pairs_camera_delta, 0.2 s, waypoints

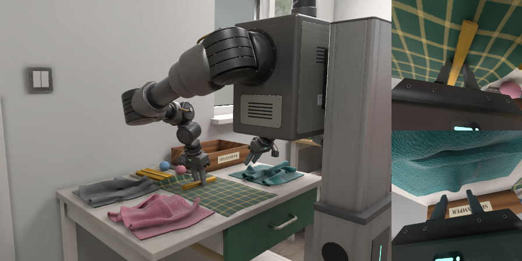R 247 140 1484, -38 74 55, -74 11 -66, 45. L 17 199 1279, 20 92 33, -69 -11 72, 30. Base. Camera 410, 0 -99 -15

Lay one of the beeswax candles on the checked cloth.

R: position x=+0 y=-1 z=+0 grip=-1 | L: position x=+1 y=-18 z=-2 rotation rx=+0.1 ry=-0.5 rz=-0.1 | base forward=+0 left=+0 turn_left=+0.0
